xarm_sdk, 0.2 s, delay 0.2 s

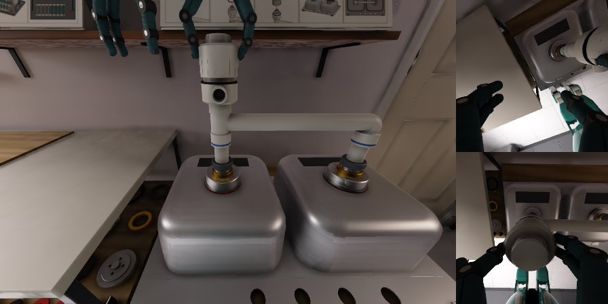R 555 16 291, -1 0 -100, 8 -100 -1, 70, tips 0 -47 145, 12 40 147, -12 39 147. L 551 181 297, 0 0 -100, -49 -87 0, 93, tips 0 56 146, 12 -55 147, -12 -55 146. Base. Head 0 30. Camera 198 0 267, 87 0 -50, 0 -100 0
right.set_servo_cartesian([555.2, 15.6, 291.2, -179.7, 0.7, 4.4])
right.set_gripper_position(469)
right.move_thumb(0.0, -46.8, 145.5)
right.move_index(11.5, 40.3, 146.8)
right.move_middle(-11.5, 39.4, 146.9)
left.set_servo_cartesian([551.0, 181.4, 297.5, -180.0, 0.1, -29.2])
left.set_gripper_position(628)
left.move_thumb(0.0, 55.7, 145.6)
left.move_index(11.5, -54.6, 146.9)
left.move_middle(-11.5, -54.6, 146.5)
base.move(0.0, 0.0, 0.0)
head.move(0.0, 29.9)

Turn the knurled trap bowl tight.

right.set_servo_cartesian([556.0, 15.5, 290.7, -180.2, 0.4, -47.3])
right.set_gripper_position(371)
right.move_thumb(0.0, -23.5, 142.6)
right.move_index(11.5, 21.1, 143.8)
right.move_middle(-11.5, 19.8, 143.9)
left.set_servo_cartesian([550.9, 181.5, 297.5, -180.0, 0.1, -29.3])
left.set_gripper_position(630)
left.move_thumb(0.0, 56.0, 145.6)
left.move_index(11.5, -54.2, 146.8)
left.move_middle(-11.5, -54.1, 146.4)
base.move(-0.1, 0.0, 0.0)
